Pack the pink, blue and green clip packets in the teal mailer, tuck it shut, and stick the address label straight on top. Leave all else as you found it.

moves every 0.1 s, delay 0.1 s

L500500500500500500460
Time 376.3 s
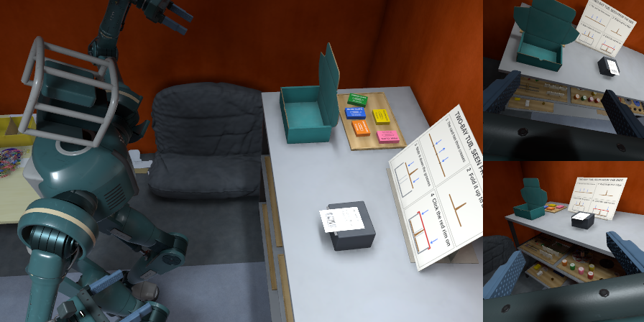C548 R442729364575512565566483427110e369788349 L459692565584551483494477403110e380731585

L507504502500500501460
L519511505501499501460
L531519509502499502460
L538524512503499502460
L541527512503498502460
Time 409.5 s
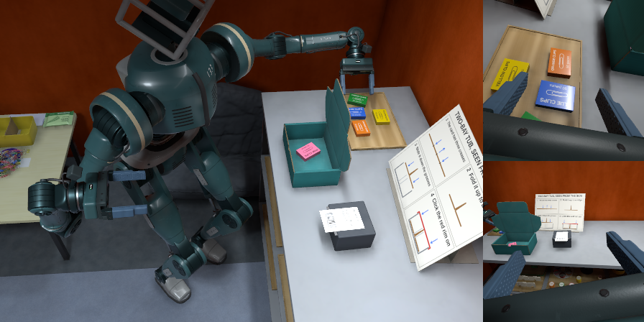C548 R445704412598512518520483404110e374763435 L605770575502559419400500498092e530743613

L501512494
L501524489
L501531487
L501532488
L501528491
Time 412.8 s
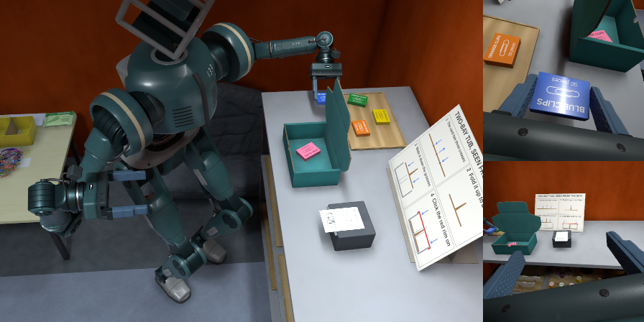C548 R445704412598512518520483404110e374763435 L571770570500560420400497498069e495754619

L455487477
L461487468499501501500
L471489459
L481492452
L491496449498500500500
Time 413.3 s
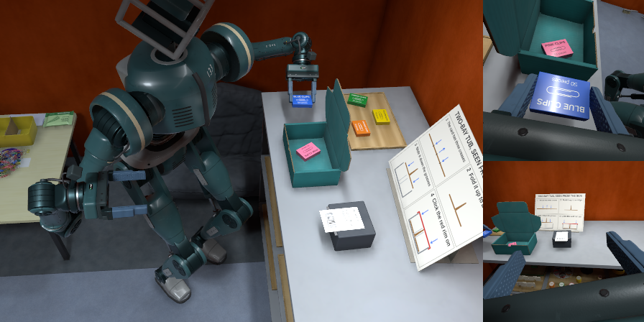C548 R445704412598512518520483404110e374763435 L551764556499560420400496499069e483756617

L499498447498499499500
L505500446
L508503446499499499500
L511505447499498498500
L512505448
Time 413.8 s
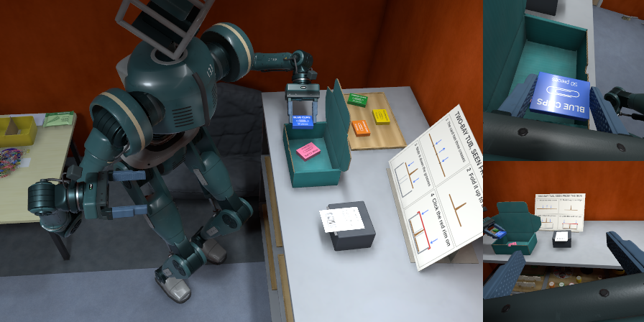C548 R445704412598512518520483404110e374763435 L551764525500558419400497498069e499761613

L513506449500498498500e543508481
L514506452501497498500e539509476
L512504463e530507479
L509503476500499499500
L505502488
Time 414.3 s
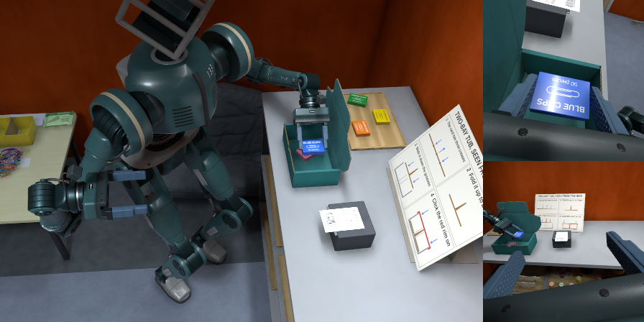C548 R445704412598512518520483404110e374763435 L557767501504559419400500494069e517764602

L502501496500499500500
hold
hold
L498516498
L497533497
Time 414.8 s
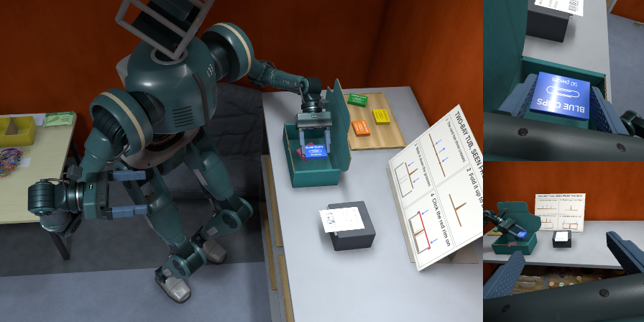C548 R445704412598512518520483404110e374763435 L557768499506559419400500493069e516765602

L497540498
L499538499
L500530500
L500520500
L500510500
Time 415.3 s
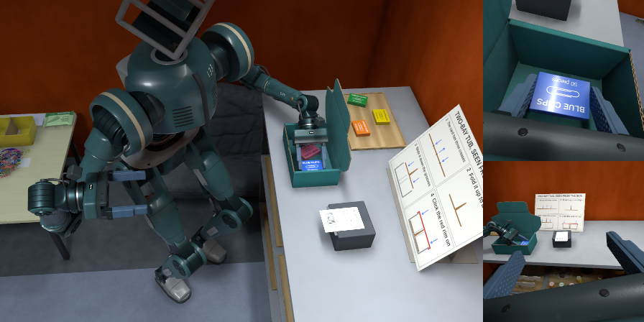C548 R445704412598512518520483404110e374763435 L556785498505559419400500493069e509768601

L500502500500500500511
hold
hold
hold
hold
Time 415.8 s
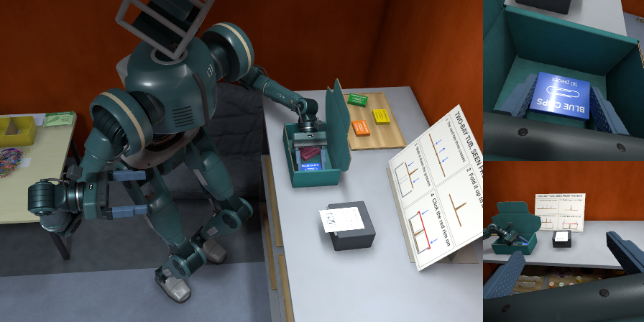C548 R445704412598512518520483404110e374763435 L556788498505559419400500493070e508769601

hold
hold
hold
L500486500
L500472502499499500500
L500464509495495501500
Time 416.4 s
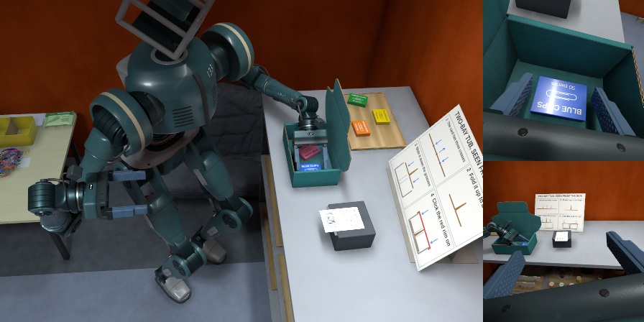C548 R445704412598512518520483404110e374763435 L556784498506558419400500493080e509768601

L499463519490491502500e476498512
L495467533489491503500e462494517
L492475544491493505492e455489521
L491482550494495505500e453485519
L491487553496495505500e453485514
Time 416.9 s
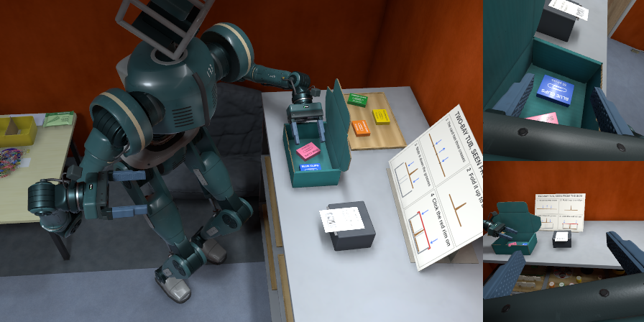C548 R445704412598512518520483404110e374763435 L554766517514546412403491479072e490763611

L493491555498494505500
L495495556500493504500
L498498556501491504500
L503500556502488503500e466495493
L509502553504485502500e474503488
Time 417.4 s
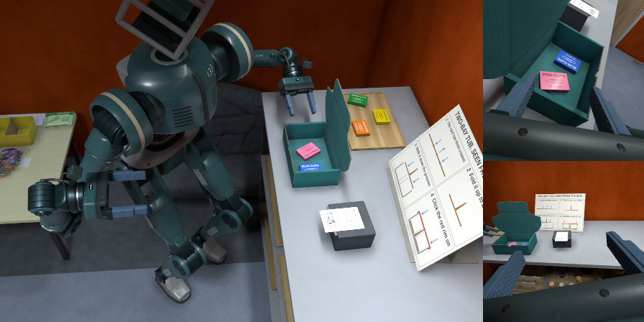C548 R445704412598512518520483404110e374763435 L552763545523547415407484466072e472756614

L515504548505483501500e483502491
L522505541505482500500
L527506535505481500500
L532506530506481500500
L538505527506482499500
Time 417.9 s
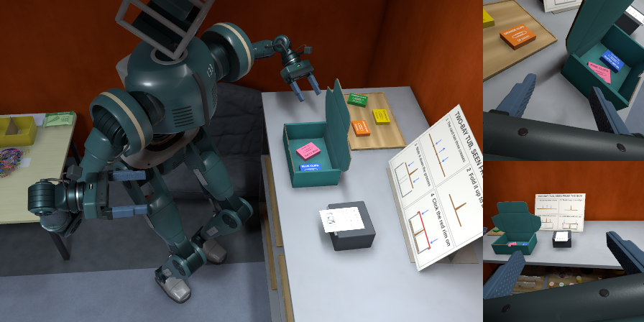C548 R445704412598512518520483404110e374763435 L563765568548554431423488437072e464756611

L545505525505482499500
L550506526504482499500
L552506525503484499500
L552505525503485499500
L551505525503486499500
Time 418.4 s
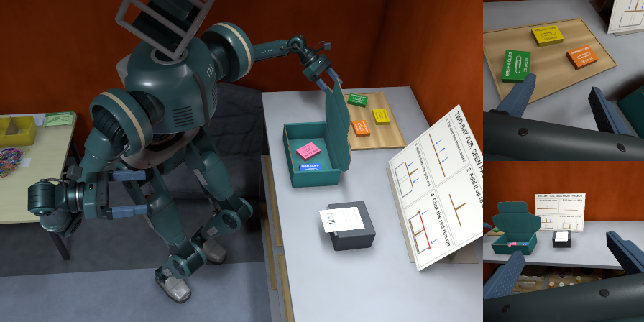C548 R445704412598512518520483404110e374763435 L589768581567558454447495415072e478758615

L547505524503486499500
L536504519503488499500
L523502513503491500500
L511501506
hold
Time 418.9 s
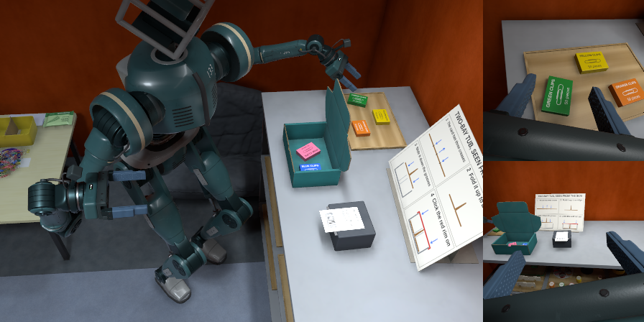C548 R445704412598512518520483404110e374763435 L609769592576559472465500406072e494758616

hold
L500500500
L501502500
L505512497
L510522494
L513529492500501500500
